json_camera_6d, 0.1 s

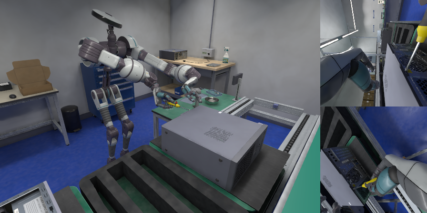R 76 -18 1215, 84 31 -44, -24 95 22, 7, tips 23 38 153, 25 75 155, 9 56 79. L 207 -38 1026, 39 76 -53, 76 6 65, 24, tips 21 -27 153, 22 -89 155, 9 -54 93. Base. Camera 1496, -1 -91 -41
{"right": {"position": [0.076, -0.018, 1.215], "rotation": [-0.483, 0.078, -0.872, -0.235, 0.948, 0.215], "gripper": 0.007, "thumb": [0.023, 0.038, 0.153], "index": [0.025, 0.075, 0.155], "middle": [0.009, 0.056, 0.079]}, "left": {"position": [0.207, -0.038, 1.026], "rotation": [-0.520, 0.651, 0.553, 0.760, 0.058, 0.647], "gripper": 0.024, "thumb": [0.021, -0.027, 0.153], "index": [0.022, -0.089, 0.155], "middle": [0.009, -0.054, 0.093]}, "base": [0.000, 0.000, 0.000]}

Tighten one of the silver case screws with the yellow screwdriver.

{"right": {"position": [0.077, -0.015, 1.215], "rotation": [-0.483, 0.078, -0.872, -0.235, 0.948, 0.215], "gripper": 0.000, "thumb": [0.026, 0.060, 0.146], "index": [0.028, 0.054, 0.147], "middle": [0.009, 0.056, 0.079]}, "left": {"position": [0.208, -0.039, 1.026], "rotation": [-0.520, 0.651, 0.553, 0.761, 0.058, 0.647], "gripper": 0.024, "thumb": [0.021, -0.028, 0.153], "index": [0.022, -0.089, 0.155], "middle": [0.009, -0.054, 0.093]}, "base": [0.000, 0.000, 0.000]}
